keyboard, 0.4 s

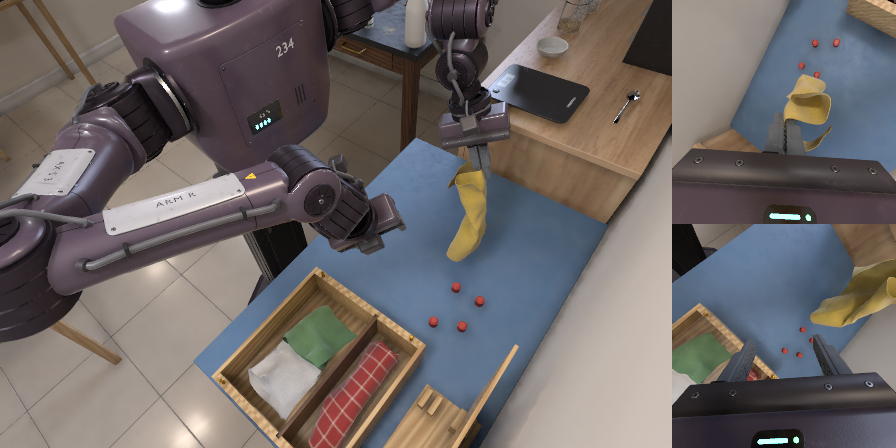R 14 594 408, 27 88 39, 92 -36 18, 72. L 214 580 524, 27 92 -27, -92 33 22, 2. Base. Camera 901, -8 80 59, 99 10 0

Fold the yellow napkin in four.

R> d3 f14 s3 i10 e11 l1 z5 L> a5 r2 w5 i6 q13 l4 x2
